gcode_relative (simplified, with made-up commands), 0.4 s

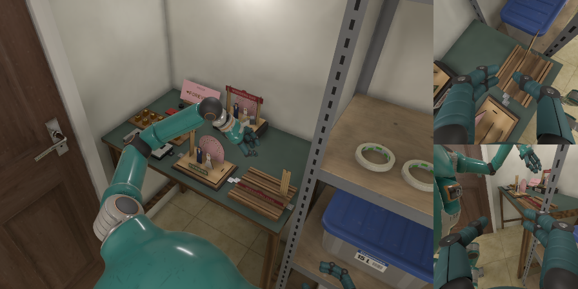R 299 -238 113, 26 96 -9, 97 -26 3, 60, tips 0 -39 145, 12 38 146, -12 38 146. L 578 106 188, 43 -46 -78, -84 -52 -15, 22, tips 0 20 145, 12 -19 147, -12 -19 146. Base. Camera -193 -252 951, 62 41 -66, 55 -83 0

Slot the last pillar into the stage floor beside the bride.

T1 G91 G1 X0.0 Y0.0 Z0.0 A0.0 B0.0 C0.0 S60.6
T2 G91 G1 X2.5 Y-69.7 Z0.5 A-0.3 B0.0 C-16.1 S22.0
